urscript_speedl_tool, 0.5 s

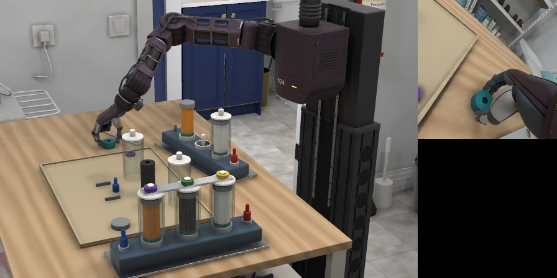R -301 826 1977, 0 100 0, -98 0 -20, 39, tips 13 14 104, 20 67 106, 5 65 106, -8 34 56, -18 32 50. Base. Camera 847, 0 38 92, 100 -1 0

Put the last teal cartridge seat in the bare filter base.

speedl(in_tool([0.000, 0.000, 0.000, 0.00, 0.00, 0.00]), a=5)
rq_move(149)
set_thumb([0.000, -0.001, 0.000])
set_index([0.000, -0.006, 0.000])
set_middle([0.000, -0.004, -0.001])
set_ring([0.000, 0.000, 0.000])
set_little([0.000, 0.000, 0.000])
set_base([0.000, 0.000, 0.000])
